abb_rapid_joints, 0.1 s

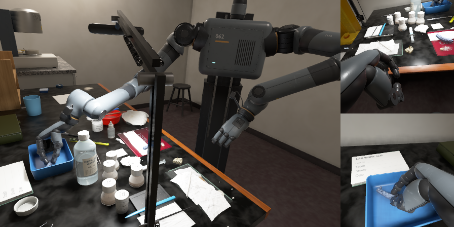R joints 7 38 4 74 15 -54 85, 578 -590 29, 42 23 -88, 23 -96 -14, 0, tips 17 37 123, 24 56 125, 6 45 66, -13 42 59. L joints 77 53 -103 123 -147 34 -80, 347 -26 65, -26 -34 -90, -90 43 10, 3, tips 17 -33 108, 25 -60 109, 6 -44 75, -13 -40 67. Torso joints 657. Camera 1078 -119 454, -92 -13 -37, -17 98 7
T_ROB_R: MoveAbsJ [7.4,37.7,3.8,73.8,14.9,-54.1,85.0], vmax, fine, tool0;
T_ROB_R: g_MoveTo 0.0;
T_ROB_R: Set_thumb [17.4,36.6,123.3];
T_ROB_R: Set_index [24.3,55.9,125.0];
T_ROB_R: Set_middle [5.6,44.8,66.3];
T_ROB_R: Set_ring [-13.4,41.9,58.6];
T_ROB_L: MoveAbsJ [76.6,52.9,-102.6,122.9,-147.4,33.8,-80.0], vmax, fine, tool0;
T_ROB_L: g_MoveTo 2.7;
T_ROB_L: Set_thumb [17.1,-32.6,108.0];
T_ROB_L: Set_index [25.1,-60.0,108.9];
T_ROB_L: Set_middle [5.6,-43.7,75.0];
T_ROB_L: Set_ring [-13.1,-40.2,66.6];
Set_torso [656.8];

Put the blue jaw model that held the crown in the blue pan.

T_ROB_R: MoveAbsJ [7.3,37.5,3.7,73.7,14.6,-53.9,85.2], vmax, fine, tool0;
T_ROB_R: Set_thumb [19.0,42.1,121.6];
T_ROB_R: Set_index [23.2,50.5,122.8];
T_ROB_R: Set_middle [5.6,44.8,66.4];
T_ROB_R: Set_ring [-13.6,42.4,58.2];
T_ROB_L: g_MoveTo 3.3;
T_ROB_L: Set_thumb [17.1,-32.7,108.1];
T_ROB_L: Set_index [25.0,-60.1,109.0];
T_ROB_L: Set_middle [5.6,-43.7,75.2];
T_ROB_L: Set_ring [-13.2,-39.8,66.3];
